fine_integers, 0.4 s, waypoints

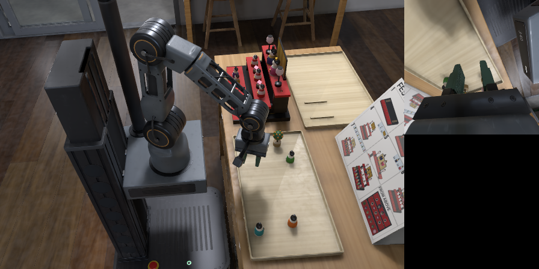R 327 -113 98, 0 2 -100, -92 38 1, 34. Base. Camera 175 -831 962, 0 70 -72, 100 -6 -6
32714,-11284,9834,-17427,26044,234,3398,0,0,0

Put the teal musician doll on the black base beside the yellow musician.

32286,-23220,9727,-10958,29480,67,3398,10,0,-1
